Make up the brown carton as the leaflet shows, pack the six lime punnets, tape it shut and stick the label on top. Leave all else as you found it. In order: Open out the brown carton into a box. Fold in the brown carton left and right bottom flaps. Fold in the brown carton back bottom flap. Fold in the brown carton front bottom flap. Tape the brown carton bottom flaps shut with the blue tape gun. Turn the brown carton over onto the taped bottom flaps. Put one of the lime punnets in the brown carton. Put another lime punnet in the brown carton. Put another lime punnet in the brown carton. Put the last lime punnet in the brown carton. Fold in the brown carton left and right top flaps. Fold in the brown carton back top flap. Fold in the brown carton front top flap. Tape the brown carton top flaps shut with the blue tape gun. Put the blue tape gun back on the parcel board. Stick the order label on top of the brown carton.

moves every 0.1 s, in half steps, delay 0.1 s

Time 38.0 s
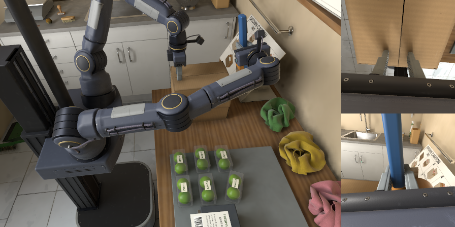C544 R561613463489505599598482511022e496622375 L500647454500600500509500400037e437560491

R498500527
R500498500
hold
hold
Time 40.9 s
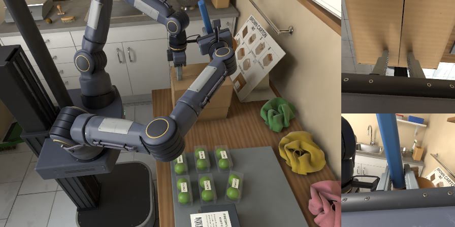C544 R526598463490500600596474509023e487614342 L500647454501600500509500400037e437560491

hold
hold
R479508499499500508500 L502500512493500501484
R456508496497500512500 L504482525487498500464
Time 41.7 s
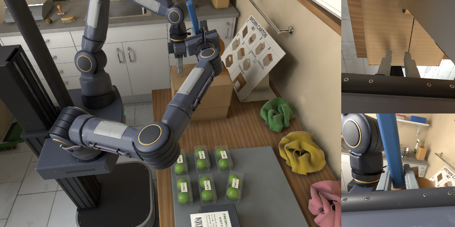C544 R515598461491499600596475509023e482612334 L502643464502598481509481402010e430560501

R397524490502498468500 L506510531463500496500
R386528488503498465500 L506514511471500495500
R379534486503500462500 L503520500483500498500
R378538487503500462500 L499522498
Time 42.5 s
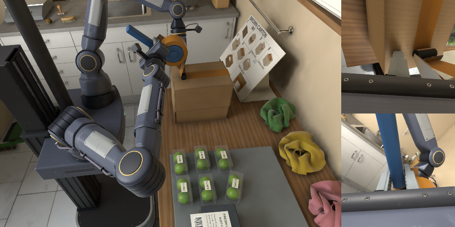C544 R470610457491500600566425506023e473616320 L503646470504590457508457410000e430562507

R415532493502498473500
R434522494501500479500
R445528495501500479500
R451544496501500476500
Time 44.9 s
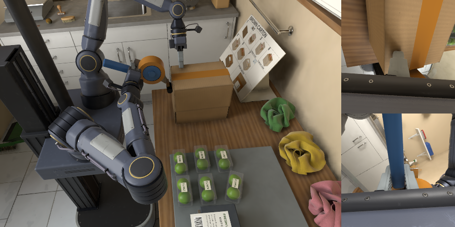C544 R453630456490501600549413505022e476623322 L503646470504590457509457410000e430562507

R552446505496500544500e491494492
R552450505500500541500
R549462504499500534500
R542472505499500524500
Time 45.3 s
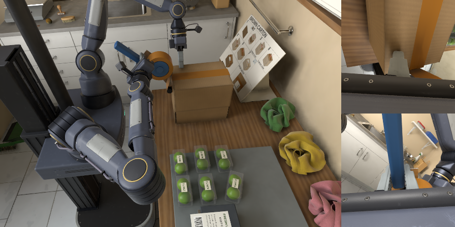C544 R464621457490500599573432507022e475621320 L503646470504590457509457410000e430562507

R528482503498500514500
R510490503
R473498498503502490500
R441502496503500482500
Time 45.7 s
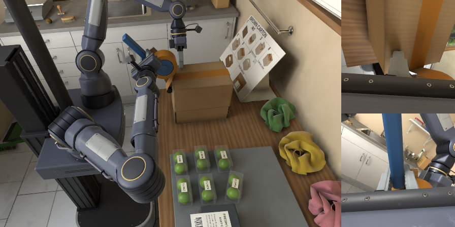C544 R466618457490500600577437507022e474620320 L503646470504590457509457410000e430562507

R445504495502500486500
hold
hold
hold
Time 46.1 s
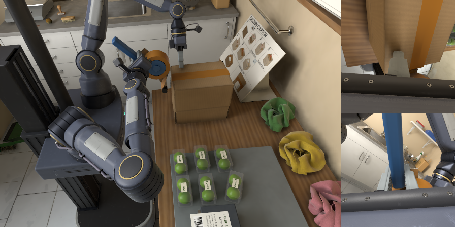C544 R459619456490500600574433507022e474619320 L503646470504590457509457410000e430562507

hold
R511484453486500501500 L497498502
R522474406471502505500e369432410 L499486508498500501520
R527468376462504507500e335428409 L511484533480500498500
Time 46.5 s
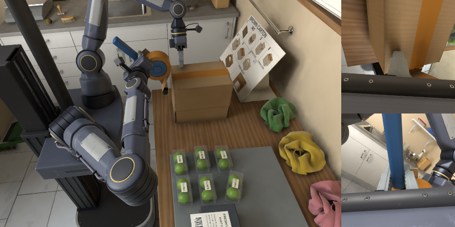C544 R462617447491509599576436513022e461611311 L504645471504590457509457410000e430562507

R525470378464502506500e348450434 L523492561463502496500
R528468381463502509500e367458458 L531504578457502494500
R534474386463502509500e397462480 L529510566455502492500
R559504404463506509500e443458502 L526518543456504486500
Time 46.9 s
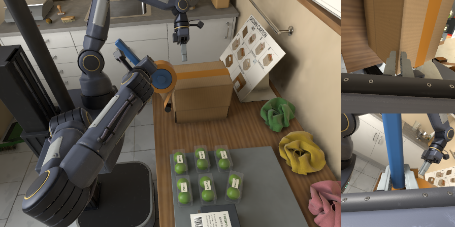C544 R468611422492535593580446527022e433601301 L509645483506574434506433426020e435568516

R589538429465512507500 L526528523457506481500
R606556441465516507500 L525538508456508476500e534570562
R610560443462518507500 L522542498456510474500
R608558443461518506500 L518542493458510472500
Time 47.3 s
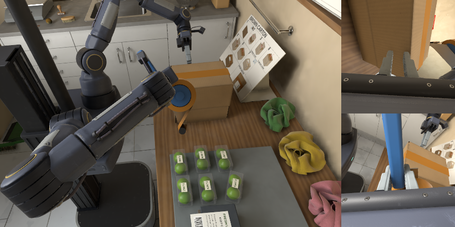C544 R489621409498557582586459530022e433592306 L515652486511549413490414450020e442582528

R606558441463518504500 L517540492459510471500
R607558438463518504500 L518540493460508473500
R607558438462518507500 L516538495459508474500
R608556437462518507500 L515540496459508474500
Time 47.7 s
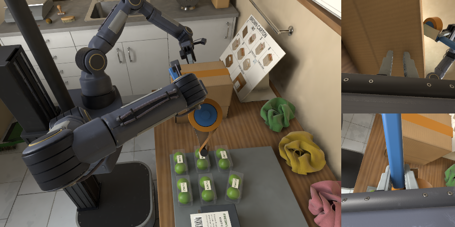C544 R511633397503576565592472529022e444587314 L519661485512519403470407478020e449602538

R610556436461518506500 L515538496462508474500
R608556437461518506500 L508522497476506483500
R605554437461518506500 L500508497
R607556435459518507500
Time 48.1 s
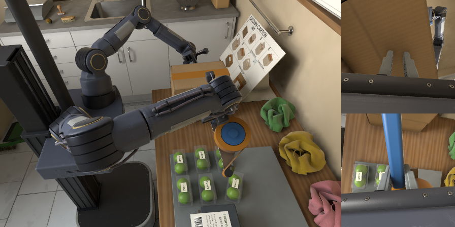C544 R534646384504591542596485523022e461589324 L521666484509500400458410497020e454617541

R605552437461518506500
R605552437461518506500
R604554435461518506500
R594562441465516505500
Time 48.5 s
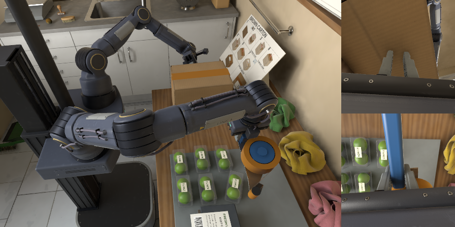C544 R555657371503598517599495514022e478598338 L521666484509500400458409496020e454617540

R580574444470514504500
R554586452477508503500
R533598458484506500500
R515604465492504499500e521570504
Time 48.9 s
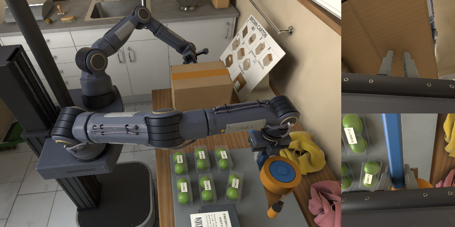C544 R568675362500600502600500507022e490613350 L521666484509500400458409496020e454617541

R504604469
R499584480
R498562491497500500528
R499528498
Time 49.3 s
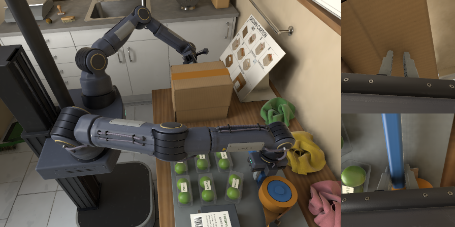C544 R569693357500600501600500506022e491624349 L521666484509500400458409496020e454617541

R497510500
hold
hold
hold
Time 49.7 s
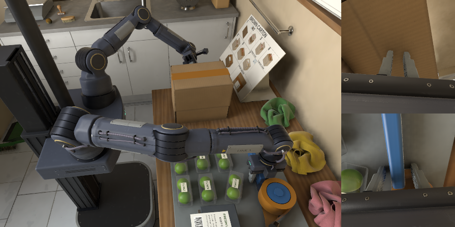C544 R569695357500600500600500507050e492624349 L521666484509500400458409496020e454617541

hold
L497498500
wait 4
R496498498
L499496498
hold
hold
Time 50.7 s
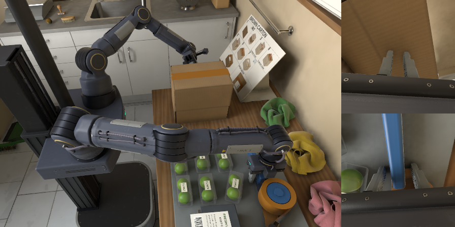C544 R569695357500600500600500507050e492624349 L521666484509500400458409496020e454617540

hold
R496456498
R498412497
R498386497
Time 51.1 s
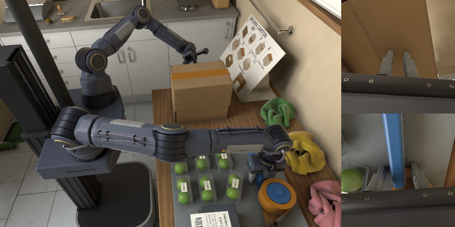C544 R569689357500600500600500506050e491620349 L521666484509500400458409496020e454617540

R491396505504502502470
R468422543520514509500
R443454586539526517500
R426468610549534523500e477486449
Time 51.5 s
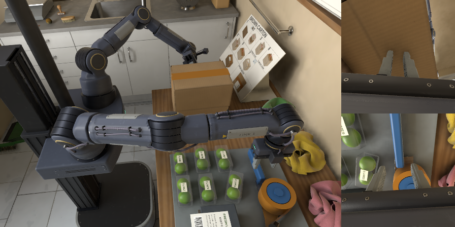C544 R565671363496600509600504500046e488612348 L521666484509500400458409496020e454617540

R424470614553536525500
R426468615554536526500
R429466613553536525500
R430464614553536525500
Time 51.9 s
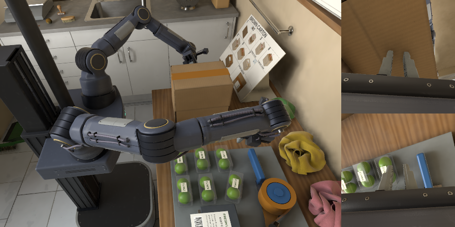C544 R551665386487588545595523481020e482610335 L521666484509500400458409496020e454617540

R432464610553536525500
R440472599550532524500
R446484586550528527500e482544455
R453498576550524534500e492570461
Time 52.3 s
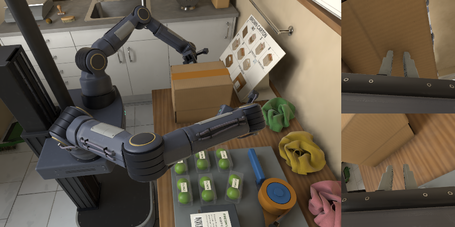C544 R538659407489565575583547472020e476613325 L521666484509500400458409496020e454617540

R458508569554522539500
R460520562555518543500
R464528554555514543500
R469532551553514544500
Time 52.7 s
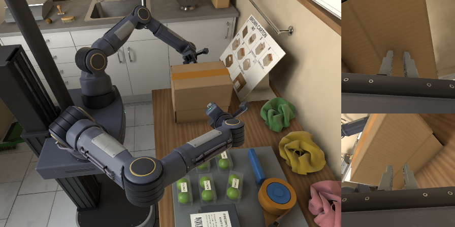C544 R530661421487530594562577484020e475633319 L521666484509500400458409496020e454617540

R474528541548512541500
R483516524531508526500
R493504508
hold
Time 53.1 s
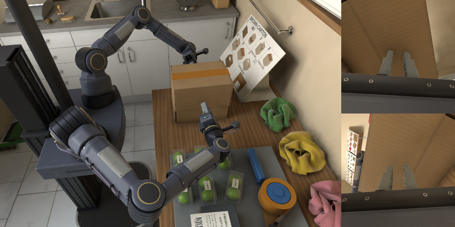C544 R526666428491500600542591504020e473650319 L521666484509500400458409496020e454617540

hold
R497500500
R497500502 L498500497
R498500520 L499498483
R497498538 L502498468
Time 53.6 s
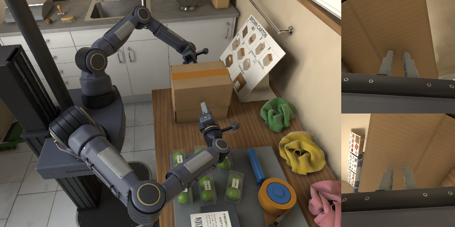C544 R526666430491500600542591504020e474650320 L521666483509500400458409496020e454617540

R496498539 L504498466
R496498527 L501498476
R496498514 L499498483
R494496512 L498494484
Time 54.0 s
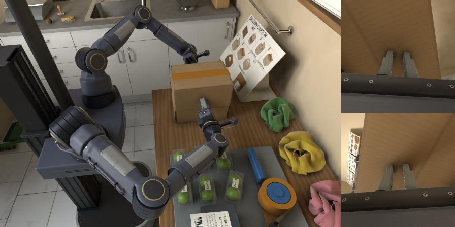C544 R526666435491500600542591504020e476651322 L522666479509500400458409496020e455616539

R494482512499500506500 L498482484499502506500
R494466512498500514500 L498464484498502514500
R494450512498500530500 L496450485496502531500
R494442512496500547500 L496442485493502546500
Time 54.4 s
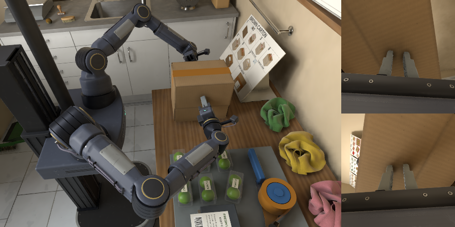C544 R526661435491500600532595503020e476646322 L522661479509500400468405496020e454612539

R494440512494500563500 L497440487493502565500
R494448512493498577500e509440505 L497446487493502577500
R493466511493500590500e509448511 L496464485491502589500e503474485
R493486511492500599500 L496486485490502597500e514480476
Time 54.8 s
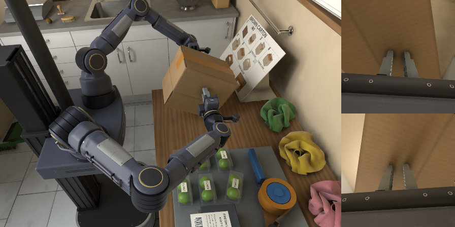C544 R526652435491500600481598498020e477634322 L522651479510500400519402501020e453604536

R493516513491500607500 L497516487489502606500
R494538512490500610500 L499538486489502611500
R494540512490500613500 L497538487488502614500
R494524512490500613500 L496522485490502613500
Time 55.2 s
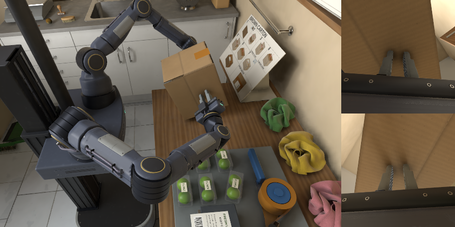C544 R525657435491500600418556493020e479628325 L522657479509500400583444507020e458605532

R493510513490500610500 L496506485490502610500
R492502512490500613500 L496502485489502611500
R494506512490500610500e514474527 L499506486488502610500
R494514512489500606500 L499514486489500606500
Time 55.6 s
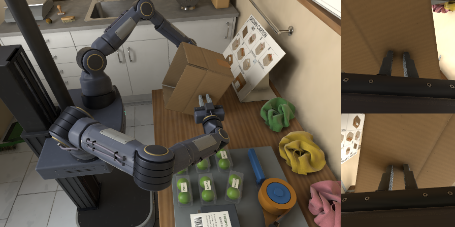C544 R525659435492500600402481492020e481620329 L521659480509501400598519509020e461604528

R494530512488506594500 L497528487494494595500
R493540511484512586500 L496538488499488588500
R492546509479518573500 L497544490509484575500
R492546506473518562500 L498546491515482564500
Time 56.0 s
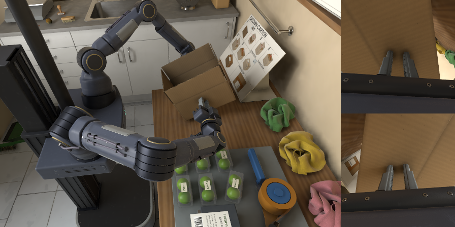C544 R525668435498507600431428503020e482616332 L521667480514507401567572515020e463603526

R494546505475516548500 L499546493515484552500
R495546507479512537500 L498546491514488540500
R496540508486506524500 L500540490508494527500
R496528508494502515500 L498532488502498516500
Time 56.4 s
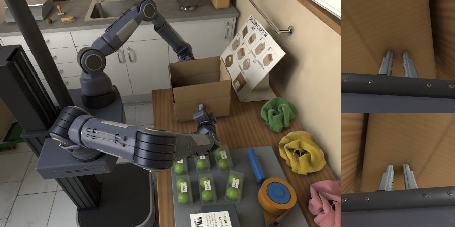C544 R525677435503521598455413520019e483612336 L521677480518521404542587527020e464602524

R496514511 L498518488501500507500
R495506509
R494500499 L499498498
R497500490 L498498507
